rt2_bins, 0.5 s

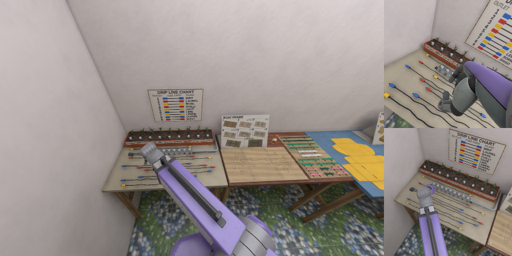R 587 322 217, -1 27 -96, 100 -9 -3, 9, tips 18 28 104, 17 68 105, 6 36 87, -9 31 79, -18 32 70. Base. Camera 39 153 893, 74 -17 -64, -23 -97 0

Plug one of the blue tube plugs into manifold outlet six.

0 132 162 45 149 129 122 229 128 128 128 128 128 128 128 128 128 128 128 128 128 128 128 128 128 128
